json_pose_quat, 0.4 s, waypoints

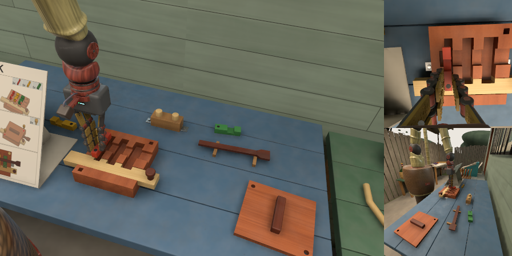R 458 134 882, 0 0 -100, 41 -91 0, 14. Camera 160 -389 1450, 61 44 -66, 63 -77 7
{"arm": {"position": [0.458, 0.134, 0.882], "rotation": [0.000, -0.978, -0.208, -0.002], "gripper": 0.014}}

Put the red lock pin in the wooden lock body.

{"arm": {"position": [0.460, 0.134, 0.882], "gripper": 0.000}}
